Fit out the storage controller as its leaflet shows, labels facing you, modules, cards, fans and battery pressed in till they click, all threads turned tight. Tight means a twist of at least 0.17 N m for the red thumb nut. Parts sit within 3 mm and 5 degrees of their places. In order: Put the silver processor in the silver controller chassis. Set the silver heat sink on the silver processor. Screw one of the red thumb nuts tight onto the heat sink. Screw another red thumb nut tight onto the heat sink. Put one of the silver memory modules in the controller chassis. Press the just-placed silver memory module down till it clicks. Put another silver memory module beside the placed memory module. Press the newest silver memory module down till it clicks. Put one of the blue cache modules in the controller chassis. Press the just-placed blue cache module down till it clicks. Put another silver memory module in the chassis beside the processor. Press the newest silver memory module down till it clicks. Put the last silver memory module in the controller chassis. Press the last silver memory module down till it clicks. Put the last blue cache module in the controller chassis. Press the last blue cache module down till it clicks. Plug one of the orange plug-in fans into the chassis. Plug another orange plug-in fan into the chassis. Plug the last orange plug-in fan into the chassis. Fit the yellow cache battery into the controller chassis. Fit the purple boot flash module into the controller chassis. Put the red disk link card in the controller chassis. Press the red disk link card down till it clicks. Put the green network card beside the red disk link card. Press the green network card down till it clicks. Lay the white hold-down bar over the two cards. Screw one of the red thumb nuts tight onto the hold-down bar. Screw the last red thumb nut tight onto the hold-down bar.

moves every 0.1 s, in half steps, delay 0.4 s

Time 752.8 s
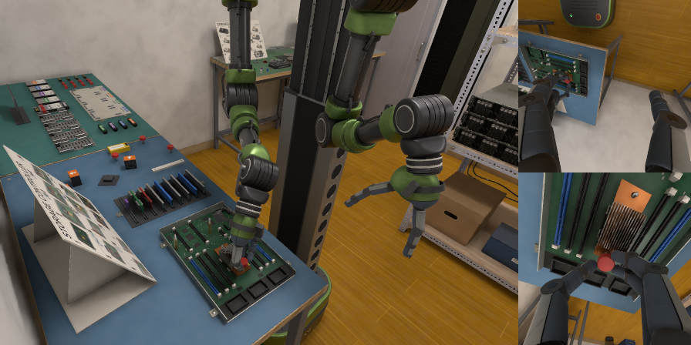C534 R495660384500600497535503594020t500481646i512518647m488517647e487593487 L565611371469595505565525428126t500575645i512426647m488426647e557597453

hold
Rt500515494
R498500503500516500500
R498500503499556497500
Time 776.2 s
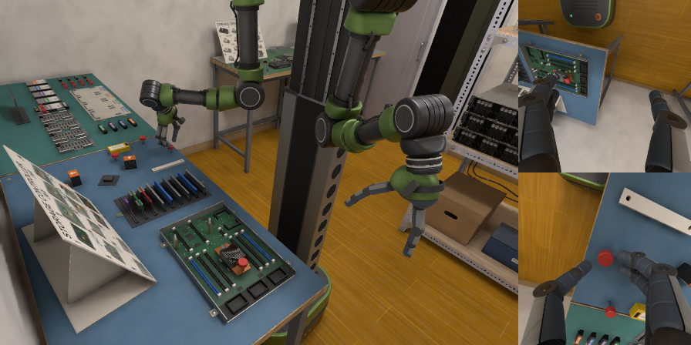C534 R416662533500600500458500409036t500473645i512526646m488526647e494598518 L565611371469595505565525428126t500575645i512426647m488426647e557597453

Rt500505500m500495500
Rt500505500i500495500m500495500
Rt500499500i500500501m500495500
Rt500503499i500498499m500498499
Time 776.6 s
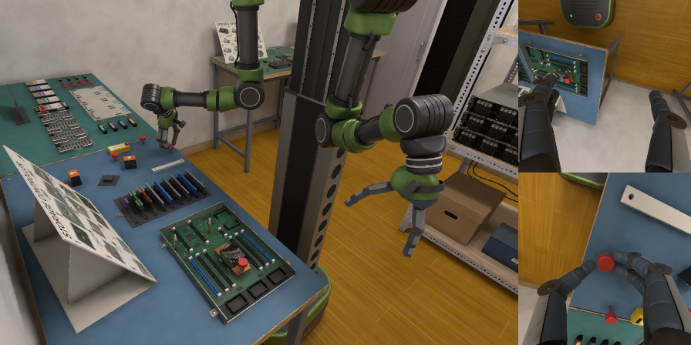C534 R416665533500600500458500409024t500479645i512520646m488520647e494598518 L565611371469595505565525428126t500575645i512426647m488426647e557597453

Rt500506497i500496498m500496498
R500496500500498500500t500508497
R501476498500492500500t500506498
R503450492500482500500i500496499m500495499
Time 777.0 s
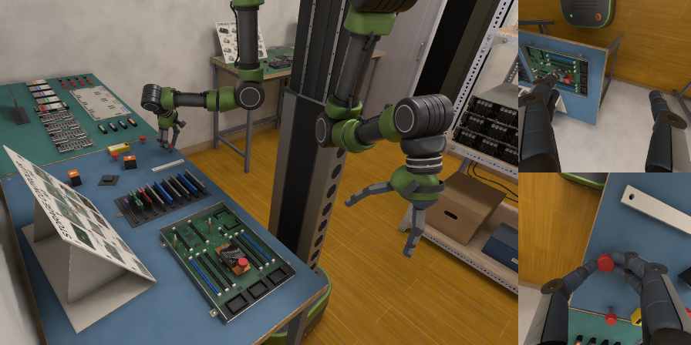C534 R416665533499600500458500409019t500481646i512517647m488517647e494598518 L565611371469595505565525428126t500575645i512426647m488426647e557597453

R509428468500460500500t500506499i500495499
R519422436500440500500t500506498m500495498
R530434396500418500500
R540454365500406500500t500507498i500494498m500494498
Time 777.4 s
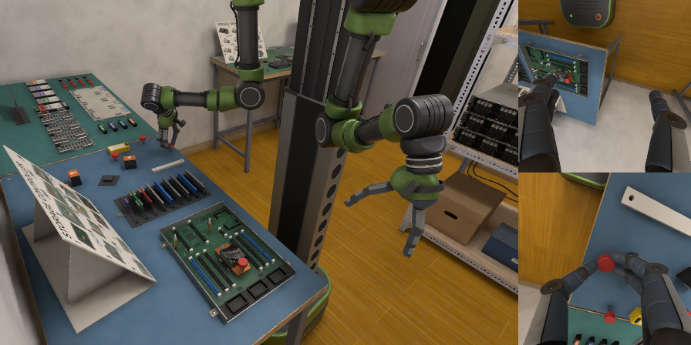C534 R416663533500600500460500408018t500483645i512517646m488517647e495598518 L565611371469595505565525428126t500575645i512426647m488426647e557597453

R545474342500396500500m500493498
R548486334498392499500t500508498i500493498
R548494330498392499500t500508497
R549496328498392499500
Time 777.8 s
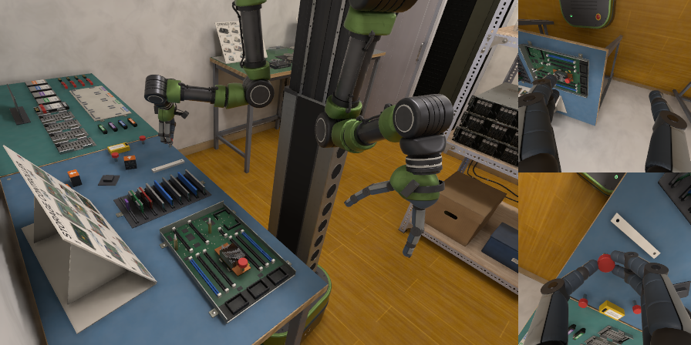C534 R419652522499600500493500400017t500483645i512517647m488517646e501597521 L565611371469595505565525428126t500575645i512426647m488426647e557597453

R549496328498392499500
R550496326498390499500
R550496326497390498500
R551496324497390498500
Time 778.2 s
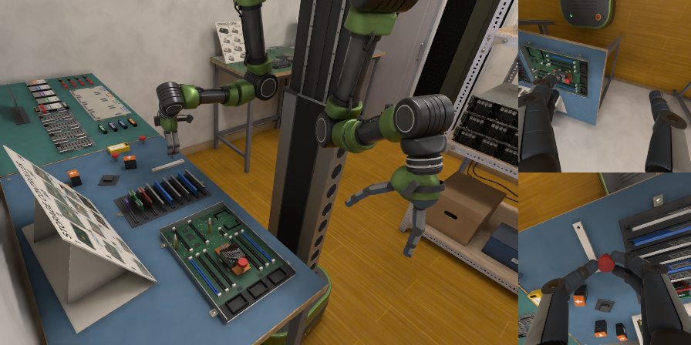C534 R426649496499600501550501413017t500483645i512517647m488517647e503595533 L565611371469595505565525428126t500575645i512426647m488426647e557597453

R551496324497392498500
R550496323498392499500
R549496325498392499500
R549496325498392499500
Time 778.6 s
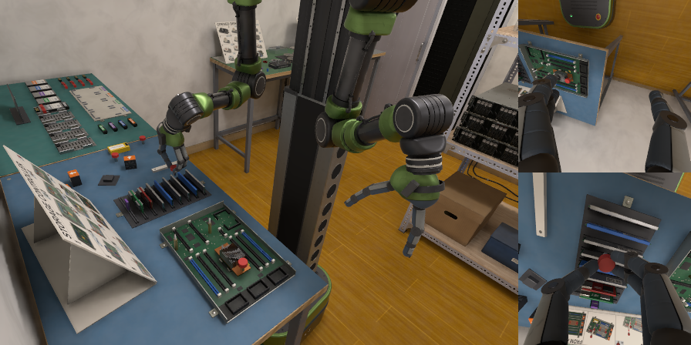C534 R434648468499600501591501458016t500484645i512517647m488517647e493596536 L565611371469595505565525428126t500575645i512426647m488426647e557597453

R547496328498392499500
R545494335498396499500
R540494350497406498500
R535494373497422498500
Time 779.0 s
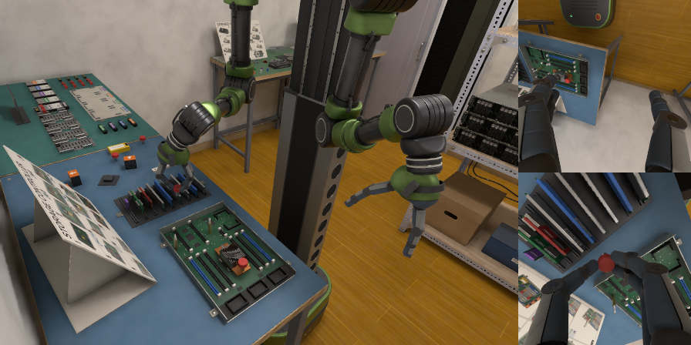C534 R443648440499600501599500516016t500484645i512517647m488517647e485598527 L565611371469595505565525428126t500575645i512426647m488426647e557597453

R523496415497448498500
R512496455
R503498483
R499498497497496501500
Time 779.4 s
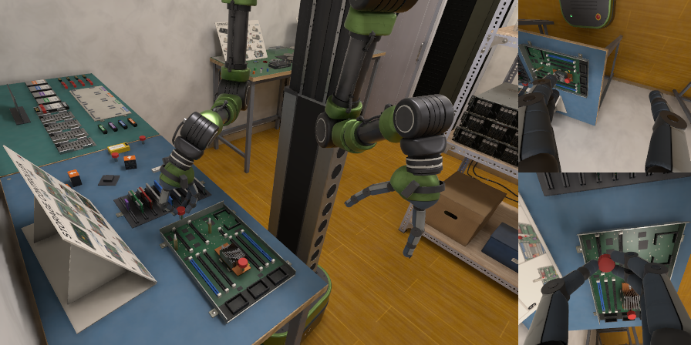C534 R450647415499600502575499566016t500484645i512517647m488517647e481598512 L565611371469595505565525428126t500575645i512426647m488426647e557597453

hold
hold
hold
R502494501 L501494503
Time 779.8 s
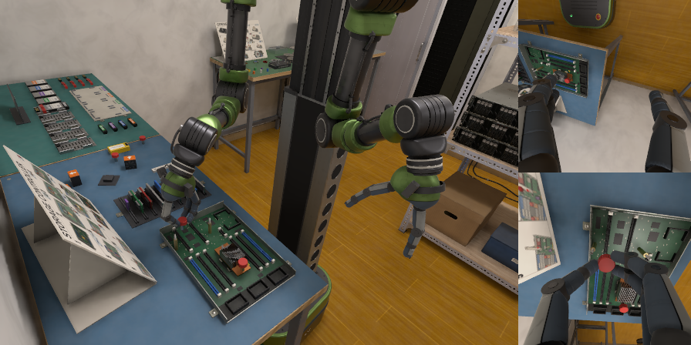C534 R453647406500600501563500578016t500484645i512517647m488517647e480598505 L565611371469595505565525428126t500575645i512426647m488426647e557597453

R502482501e499482497 L501482503e500482500
R502462501e499464497 L501462503e500464500
R501446503e499448497 L501446503e501450498
R501440503e498444499 L501440503e501444498
R501444503e500444500 L501444503e500444500
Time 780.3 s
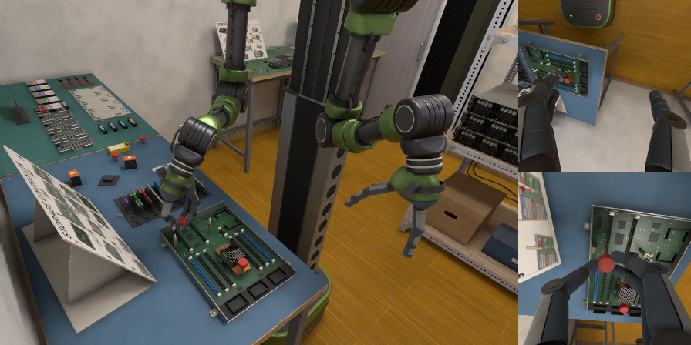C534 R452647406499600500562500578016t500484645i512517647m488517647e480598505 L565611371469595505565525428126t500575645i512426647m488426647e557597453

R501458503e500452500 L501456503e501452503
hold
hold
hold
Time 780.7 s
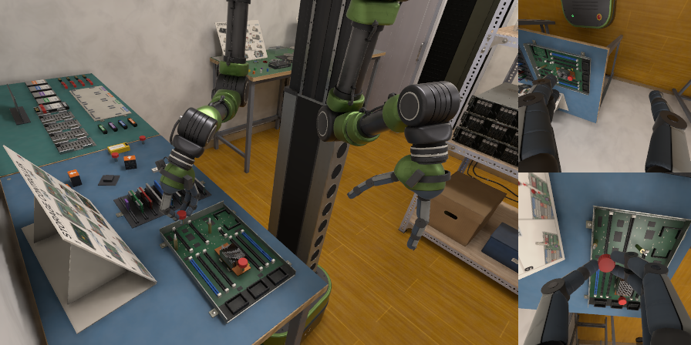C534 R452640406499600500562500578016t500484645i512517647m488517647e480591505 L565603371469595505565525428126t500575645i512426647m488426647e557591453

R501496503
hold
hold
R535510496500492500500
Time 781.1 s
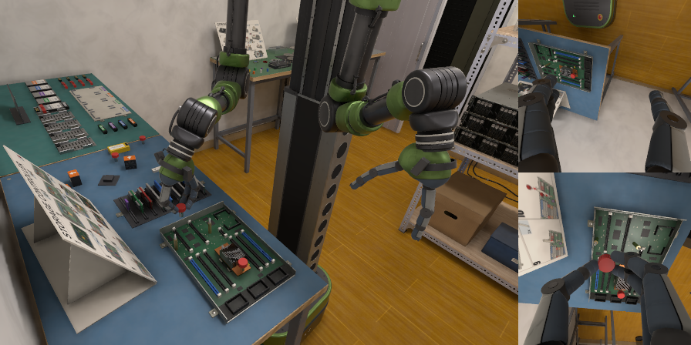C534 R452635406499600500562500578016t500484645i512517647m488517647e480585505 L565598371469595505565525428126t500575645i512426647m488426647e557585453

R572524491501484498500
R603538487501478498500
R616546485501474498500
R615558487498472499500
